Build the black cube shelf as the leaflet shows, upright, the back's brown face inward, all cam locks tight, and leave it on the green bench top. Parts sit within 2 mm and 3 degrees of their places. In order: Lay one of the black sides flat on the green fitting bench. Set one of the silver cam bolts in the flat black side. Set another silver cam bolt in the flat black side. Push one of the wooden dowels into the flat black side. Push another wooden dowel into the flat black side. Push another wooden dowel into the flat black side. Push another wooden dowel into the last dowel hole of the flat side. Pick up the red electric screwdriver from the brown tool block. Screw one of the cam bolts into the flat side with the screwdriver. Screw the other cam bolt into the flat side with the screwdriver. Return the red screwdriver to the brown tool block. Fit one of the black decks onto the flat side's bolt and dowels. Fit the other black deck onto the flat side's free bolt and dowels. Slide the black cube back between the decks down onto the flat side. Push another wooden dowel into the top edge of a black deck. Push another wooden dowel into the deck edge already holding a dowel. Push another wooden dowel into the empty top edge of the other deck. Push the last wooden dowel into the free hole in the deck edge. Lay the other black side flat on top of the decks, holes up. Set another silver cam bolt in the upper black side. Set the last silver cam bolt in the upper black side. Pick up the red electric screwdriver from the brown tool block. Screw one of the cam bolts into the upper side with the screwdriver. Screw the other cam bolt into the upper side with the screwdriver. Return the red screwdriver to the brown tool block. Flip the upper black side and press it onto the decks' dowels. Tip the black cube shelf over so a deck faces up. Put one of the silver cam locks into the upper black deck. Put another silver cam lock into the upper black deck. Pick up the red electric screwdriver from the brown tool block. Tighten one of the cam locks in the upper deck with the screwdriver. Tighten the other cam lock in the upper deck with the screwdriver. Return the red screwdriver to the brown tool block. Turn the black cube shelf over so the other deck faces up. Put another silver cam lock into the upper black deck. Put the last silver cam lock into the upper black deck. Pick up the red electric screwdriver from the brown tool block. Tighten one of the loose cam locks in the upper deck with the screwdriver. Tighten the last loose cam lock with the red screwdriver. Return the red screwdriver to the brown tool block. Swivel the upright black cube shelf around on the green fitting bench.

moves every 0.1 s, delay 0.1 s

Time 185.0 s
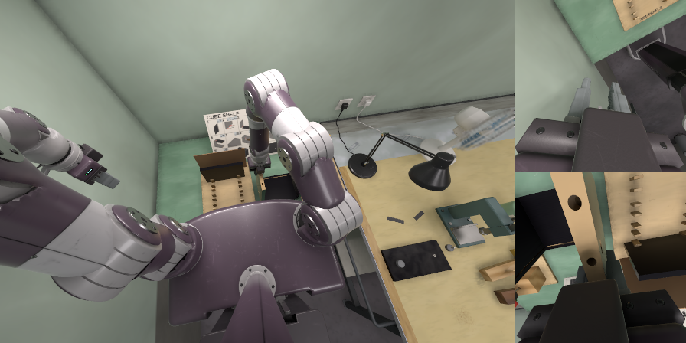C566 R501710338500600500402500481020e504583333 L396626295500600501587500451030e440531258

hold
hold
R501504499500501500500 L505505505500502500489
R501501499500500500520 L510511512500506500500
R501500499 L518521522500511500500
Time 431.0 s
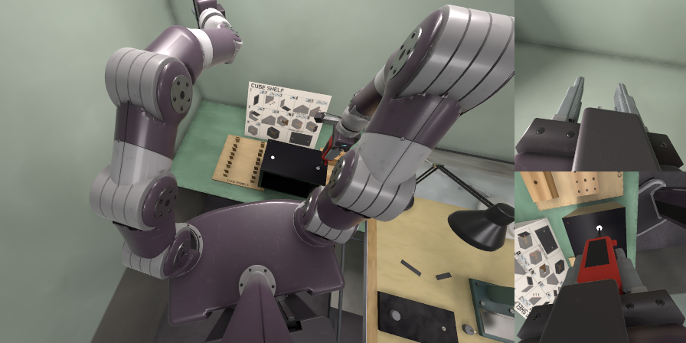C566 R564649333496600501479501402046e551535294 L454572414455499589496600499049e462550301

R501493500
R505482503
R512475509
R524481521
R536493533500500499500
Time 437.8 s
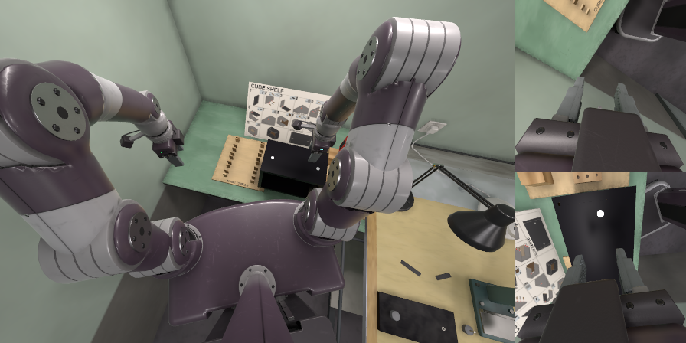C566 R552661337501600500484501401048e546542304 L435641322500600500519500402049e443535273

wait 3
R501499500 L500500499
hold
hold
L500499499
hold
B498500499
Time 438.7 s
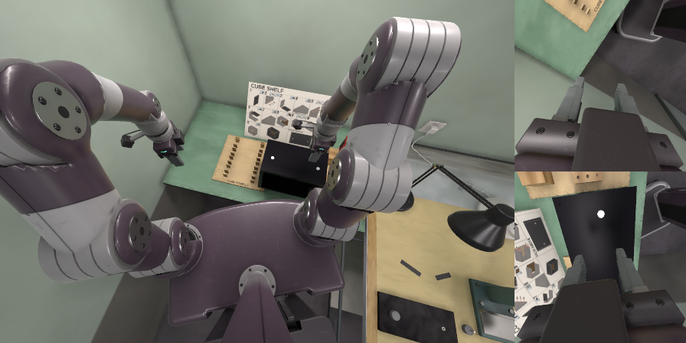C566 R552661337501600500484500401048e547543304 L435641322500600500519500402049e443535273

B492499498
B482499495
B472498492
B463498489
B455497488
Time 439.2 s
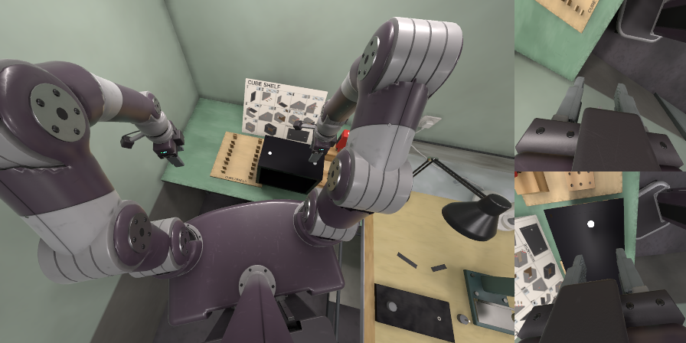C566 R553661336501600500484500401048e547542302 L435641320500600500519500402049e444534271

B447497485
B441497483
B436497482
B433497481
B430497480
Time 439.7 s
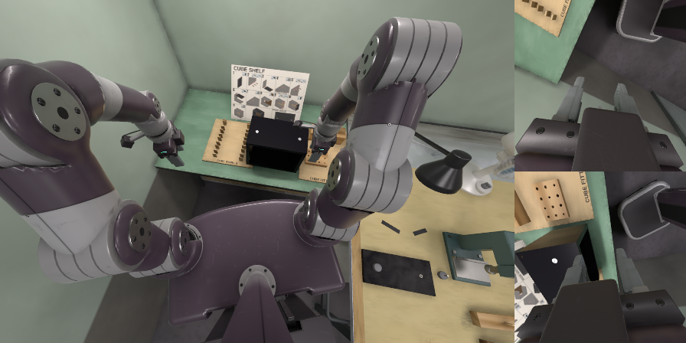C566 R552661336500600500484500401048e547542303 L435641321500600500519500402049e443534272

B428496479
B428496480
B431497481
B433497481
B438497482
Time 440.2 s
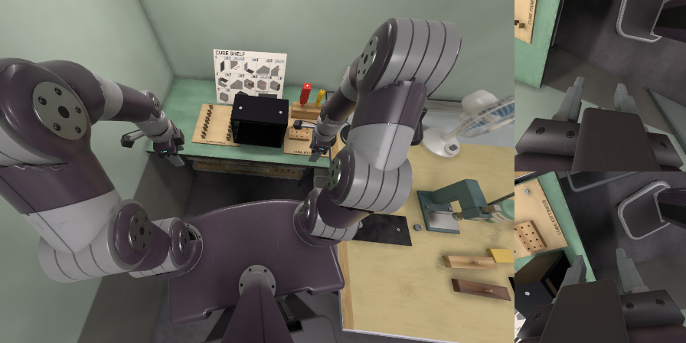C566 R552661337500600500484501401048e546543304 L434641322500600500519500402049e443535274

B445497484
B451497486
B458497488
B467498490
B476499493
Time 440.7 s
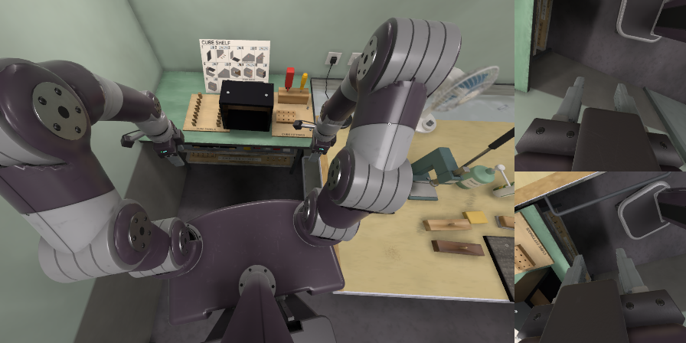C566 R552661338500600501484501401048e546542305 L434640322500600501519501402049e443535275

B485499496
hold
hold
hold
hold
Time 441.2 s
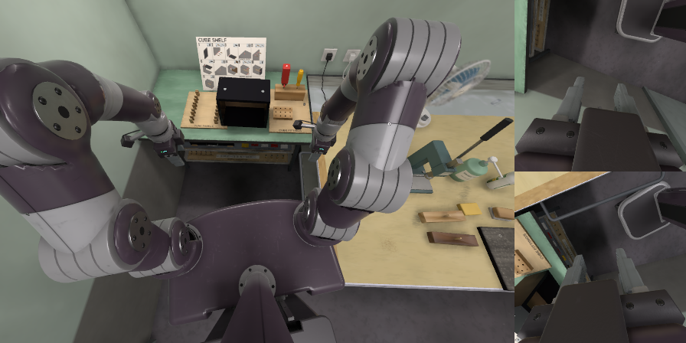C566 R552661337501600500484500401048e547543304 L435641322500600500519500402049e443535273

hold
hold
hold
R500503499e500504500 L500503499e500504500
R500508500e500509500 L500509500e500509500
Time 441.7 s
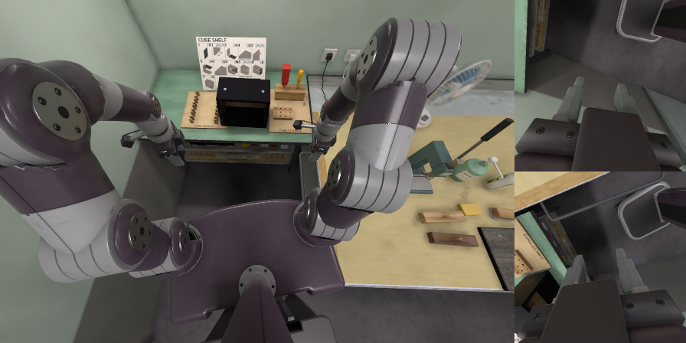C566 R552661337501600501484501401048e547543304 L435641322500600500519500402049e443535274

R500514500e500514500 L500514500e500514500
R500518499e500519500 L500518499e500518500
R500522499e500522502 L500522498e500522501
R500527499e501525504 L500527498e499524504
R500525499e500524503 L499524499e499523502
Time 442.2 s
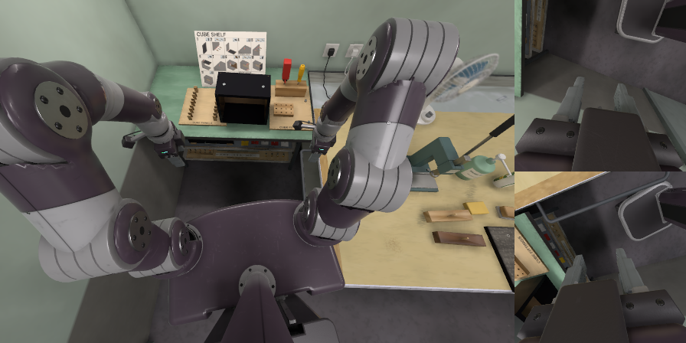C566 R552663337501600500484500401048e547543305 L435642322500600500519500402049e443535275

R499522499e500522501 L499523500e500522501
R499521499e500521500 L500521499e500522500
R500519498e500521499 L500520498e500521499
R500519498e500521499 L500520498e500521499
R500521499e500522500 L500521499e500521500
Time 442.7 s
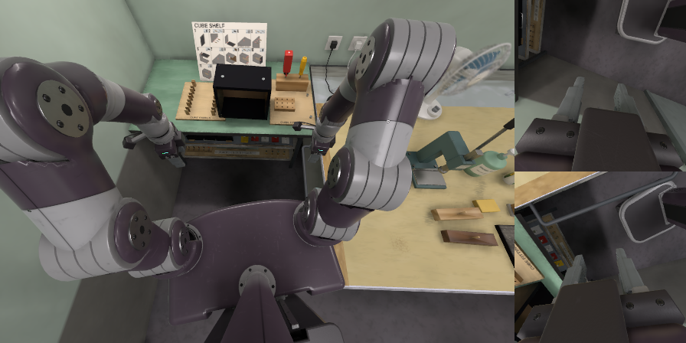C566 R552663337501600500484500401048e547543305 L435642322500600500519500402049e443535274

R500521499e500522499 L500520499e500521500
R500520499e500521499 L500520499e500521499
R500520499e500521500 L500521499e500522500
R500521499e500522501 L500521499e500522500
R500521499e500522500 L500520499e500522500
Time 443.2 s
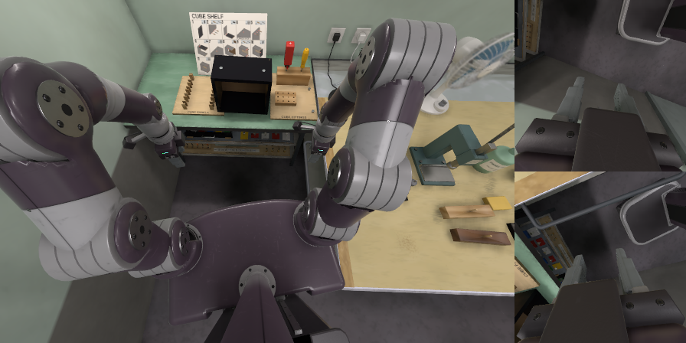C566 R552663337501600500484500401048e547543305 L435643322500600500519500402049e443535275

R500520499e500521499 L500519499e500521499
R500520499e500521499 L500520499e500521500
R500520499e500521499 L500521499e500521500
R500521499e500521500 L500521499e500522500
R500521499e500522500 L500521499e500522500
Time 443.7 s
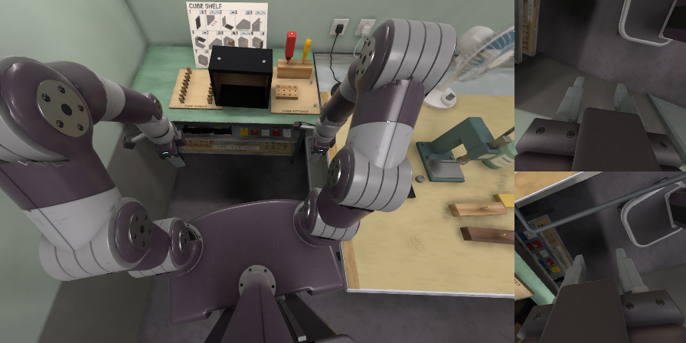C566 R552663337501600500484501401048e547543305 L435642322500600500519500402049e443535275

R500519499e500520499 L500519499e500521499
R500514499e499517496 L500515499e501519496
R500509499e499512496 L499509499e501514496
hold
L500500499
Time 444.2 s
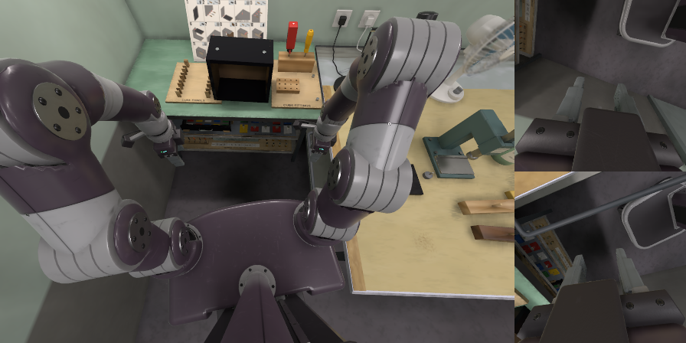C566 R552661337501600500484501401048e547542304 L435640322500600500519500402049e443535273

hold
hold
hold
R497500505503496499500 L502500505503502500500
R493500513507490499500 L506500514506504501500
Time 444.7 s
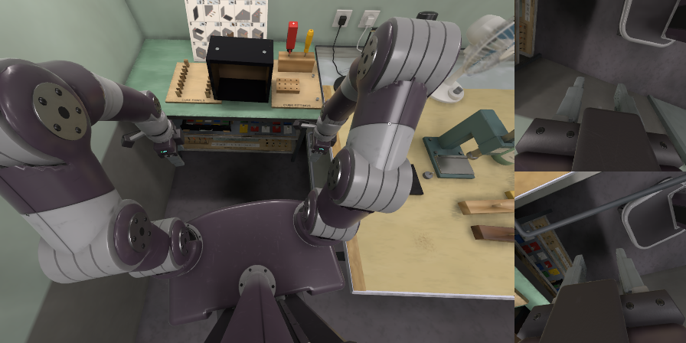C566 R552661338501600502486502401048e546543304 L435641323500600502518502402049e443535273

R488499526513482497500 L512499527512508502500
R484499536518475496500 L518499540518511502500
R481498542522470494500 L523498551523513502500
R479497544523469492500 L527497558527513502500
R477497545524470490500 L529496560528512502500
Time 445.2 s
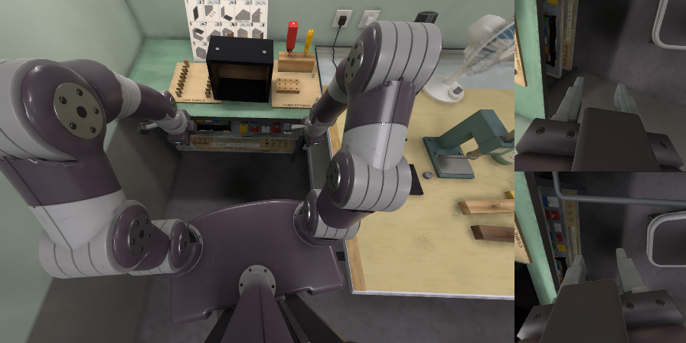C566 R544661357501594534532532411048e542545306 L445641345499594534499534406049e447537278

R476497545525471489500e490513516 L529495560528512501500
R477496546525473487500 L530495560529511501500
R477495546526474486500 L530494559529510500500
R476495547527477485500 L531493558529509500500
R476494547528480484500 L531493557529507499500
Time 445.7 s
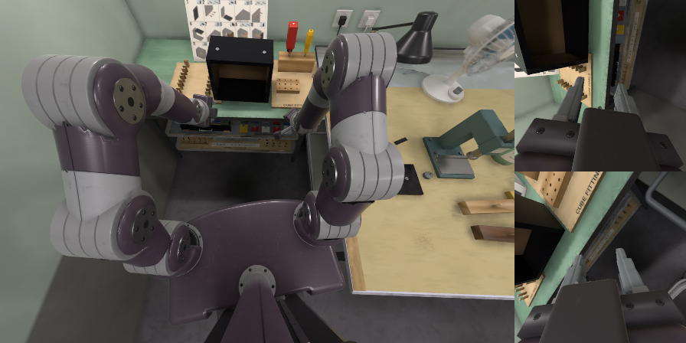C566 R532660381496570571575549456048e536554316 L459639377507567574482574435049e451546291

R476493548529483482500 L529493556529504498500
R476493548530486480500 L527493555528501496500
R475493549530490479500 L527492555528498494500
R476493548530494478500 L526492554528496493500
R478493545528499478500 L523493548525494494500
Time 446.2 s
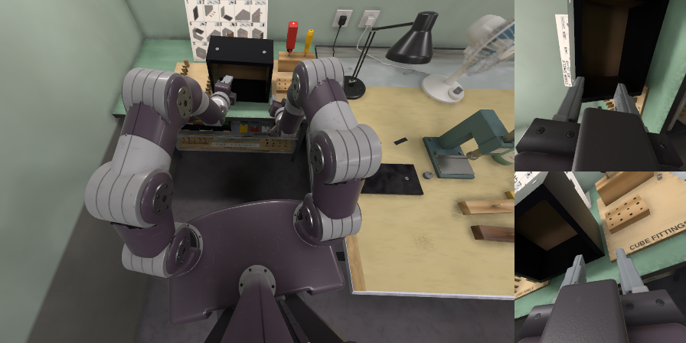C566 R519657407494528596596528497048e527576329 L474636407509524597488597477049e460567310

R480494539525502480500 L519494541521493494500
R485495527518503485500 L514495528515494495500
R491496516512503490500 L508496516510496497500
R496496506 L503496505
L501498500502499500500
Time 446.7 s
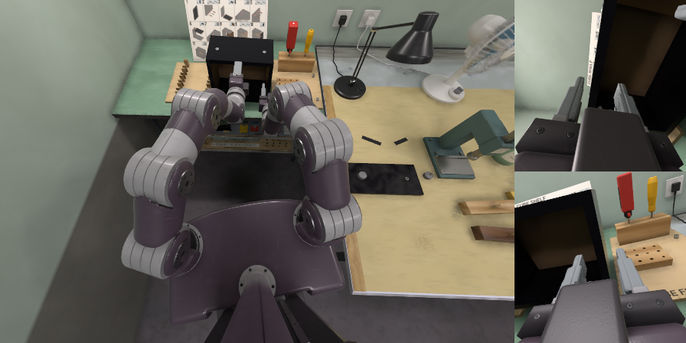C566 R512655421501500600600505499048e520592334 L480634421502501600495600499049e466583317

hold
hold
R500497508500501500500 L500498508
R500493517501502499500 L501497517500500499500
R501491526501503499500 L502496526
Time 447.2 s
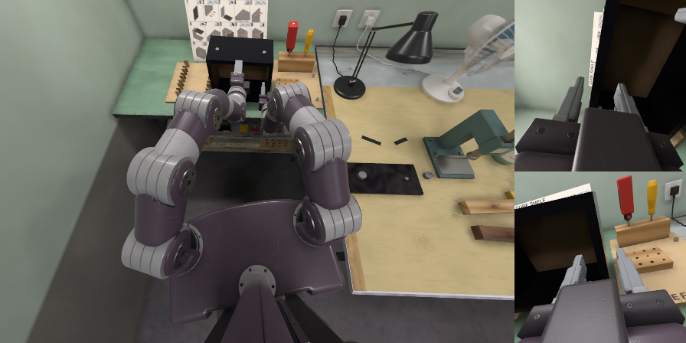C566 R512654425503500600600505497048e520593335 L481633425501500600495600500049e467585319

R502492531500503500500 L502496532
R502494536500502500500 L501497536
R502496536 L500499536
R502498530 L499499529
R502498521 L499499520
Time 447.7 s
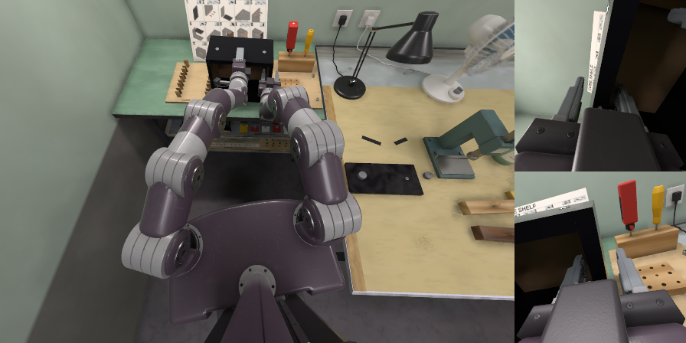C566 R513652442506499600600505494048e521601339 L482633443501500600496600500049e466600325

R501498510 L499498510
hold
hold
R499499499
hold
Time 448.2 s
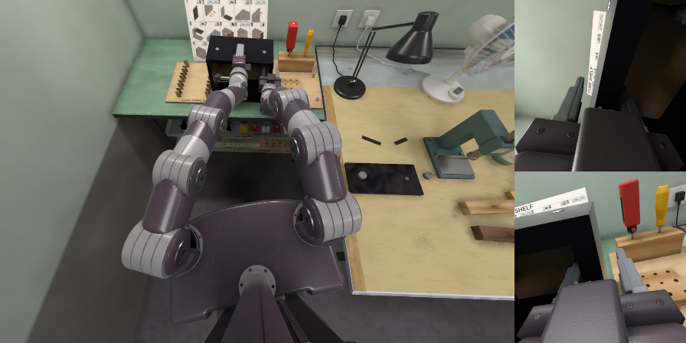C566 R513652445506499600600505494048e522602341 L482633446502500600496600500049e466604326

R499499499500500500460 L500499499500500500460
R500498499500500500460 L500498498500500500460
R500498498500500500460 L500498498500500500463
R501499499500501500478
hold
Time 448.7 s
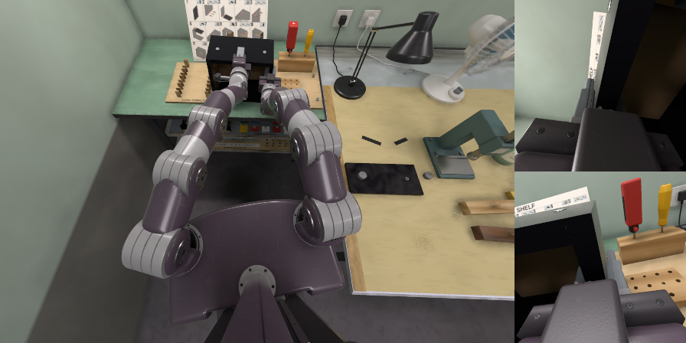C566 R513652445504499600600505496021e522602340 L482633446502501600496600500020e466604326

L498499497
hold
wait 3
R502491499 L499492497
R502482499500503499500 L498483497500500499500
R502466499500503495500 L495472498500500495500
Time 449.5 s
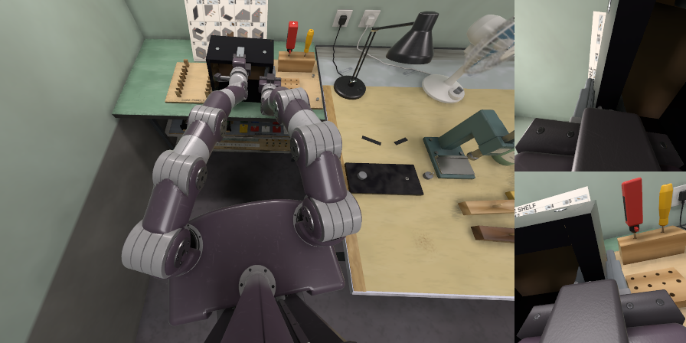C567 R513651445504500600600504496020e522599339 L482632445502501600496600499021e466601325

R501454499501503491500 L491464496502500491500
R499448499502503487500 L487463496503499487500
R497449499502503484500 L484468496502499484500
R495450501502503483500 L482472498503499482500
R493451501502502482500 L480475498503499482500
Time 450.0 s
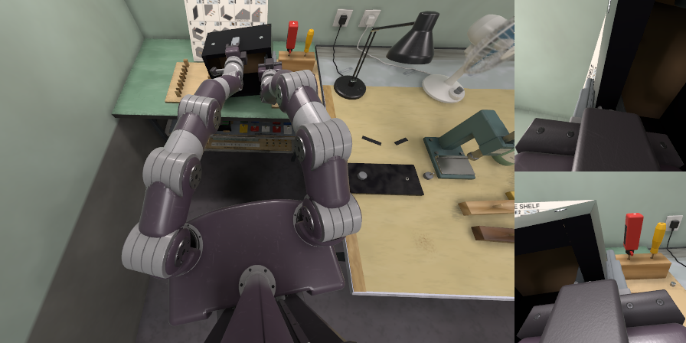C567 R512631444504501600597478497020e522582335 L477621445503503600522597497021e462591324

R492454500502502481500 L480479497503499481500
R491456499502503481500 L481482497503499481500
R490460499502503481500 L481487497502499481500
R489463500502502481500 L480491497502498480500
R487468500502502480500 L481497497502498480500
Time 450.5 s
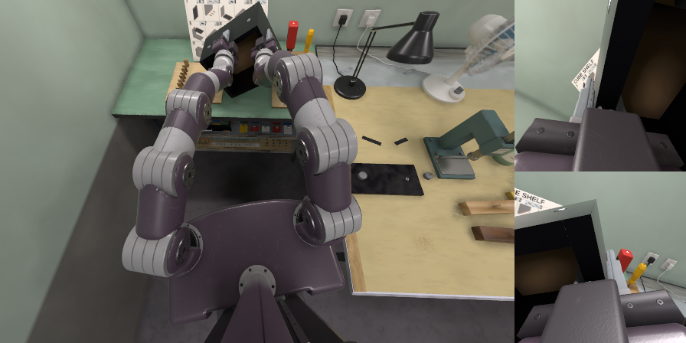C567 R505612444504502600582442498021e520571330 L470617445504502600558582496021e458588323

R487472501502502480500 L481501498502498480500
R485475501503502480500 L482505498502498480500
R485479500503502479500 L483510497502498479500
R484483500503502479500 L484515497502498479500
R483486500503502479500 L485519498502498478500
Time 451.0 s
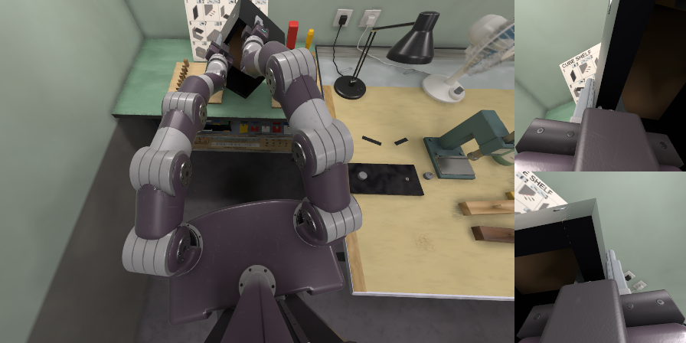C567 R495605444505502600553415499021e514570329 L464622445503501600585553496021e455592324

R482492500503501479500 L486524498502498478500
R481496501503501478500 L487528497501498478500
R481500501502501478500 L489531497501499478500
R482503500502501478500 L491534497501499478500
R484509500503501480500 L493538497501499480500
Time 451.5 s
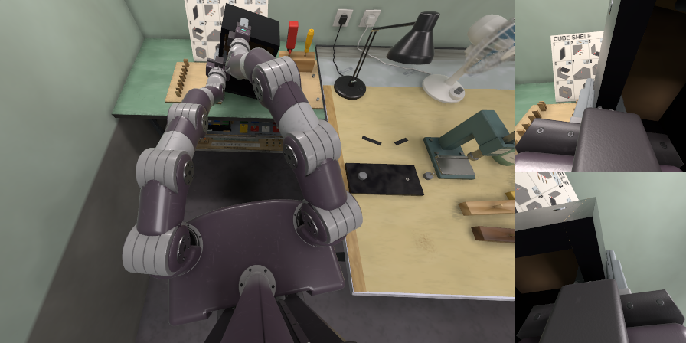C567 R483609445505501600518402500021e507578331 L460637446503499600598518497021e454606326

R488513500503501484500 L494538496500499484500
R495512500503501490500 L495533496500500490500
R501505500503501495500 L495523496
R504495499 L496511495
L496509495
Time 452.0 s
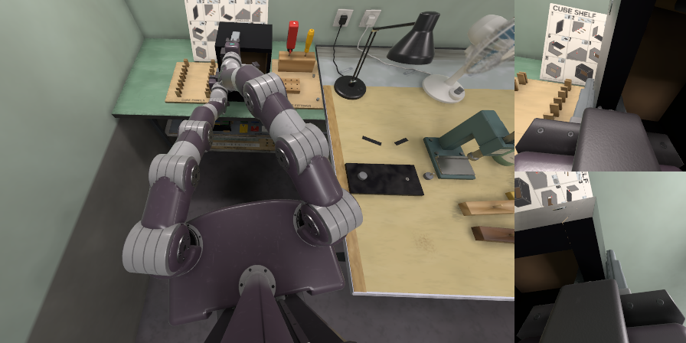C566 R477620446505500600501400500021e504587334 L460651446503498600600500497021e454620326

hold
R508492501
hold
hold
R502499499500500500500
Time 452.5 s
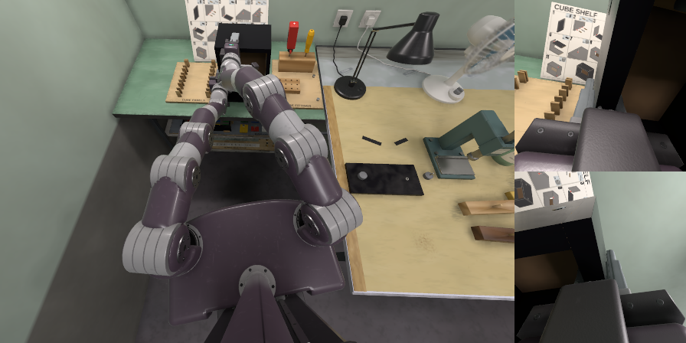C566 R477620446506500600500400500020e504588334 L460652447502498600600500498021e454621327

hold
hold
hold
R502499499500500500500
hold
hold
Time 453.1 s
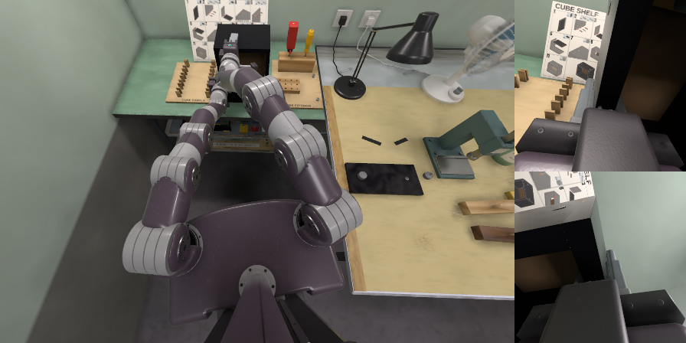C566 R475620446506501600500400501020e503589334 L459652447502498600600499498021e453621327

hold
R501499499
hold
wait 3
R501499499500500500528
hold
